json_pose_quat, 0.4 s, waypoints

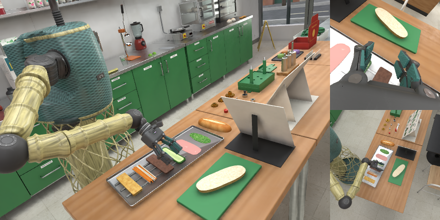R 665 -224 93, 74 -10 -67, -15 -99 -1, 65. Base. Camera 1084 -944 708, -45 78 -43, 89 41 -19
{"arm": {"position": [0.665, -0.224, 0.093], "rotation": [0.024, 0.910, -0.070, 0.408], "gripper": 0.065}, "base": [0.000, 0.000, 0.000]}

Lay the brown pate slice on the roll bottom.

{"arm": {"position": [0.600, -0.213, 0.076], "rotation": [0.083, 0.897, -0.188, 0.390]}}
